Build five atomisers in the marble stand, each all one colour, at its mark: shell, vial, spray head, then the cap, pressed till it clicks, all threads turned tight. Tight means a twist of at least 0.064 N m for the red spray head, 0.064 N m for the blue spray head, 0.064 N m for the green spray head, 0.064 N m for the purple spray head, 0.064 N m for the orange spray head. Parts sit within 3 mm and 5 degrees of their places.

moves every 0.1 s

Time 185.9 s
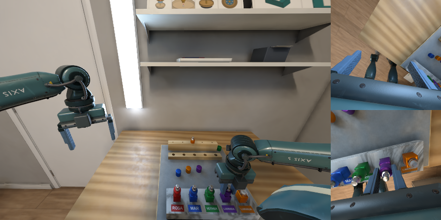C524 R561616316501600501600499498027e624544280 L440566327500600501592500540109e398523265

R500501500500515500500e502504499
R500501500500531501500
R500501500500543501500
R500501500500551500500
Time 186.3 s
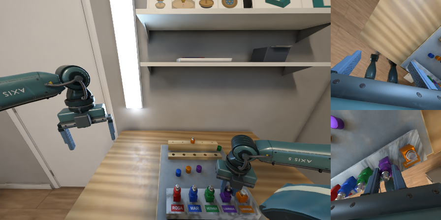C524 R561616316500600501595500468027e624545279 L440566327500600501592500540109e398523265

R500501500500555500500
R500501500500554500500
R500501500500555500500
R500501500501555500500
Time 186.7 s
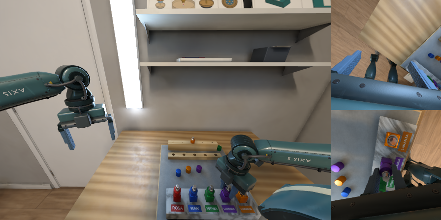C524 R561616316501600500531500405027e624545279 L440566327500600501592500540109e398523265

R500501500501555500500
R500501501500555501500
R500501501500554501500e501503499
R500501500501554500500
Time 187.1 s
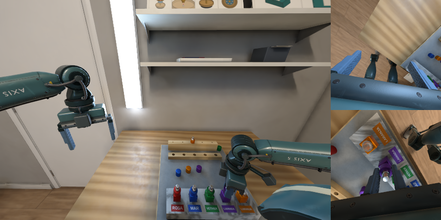C524 R561616316500600500451500413027e624545279 L440565327500600501592500540109e398523265

R500501500501555500500
R500501500500555500500
R500501500500555500500
R500501500500555500500
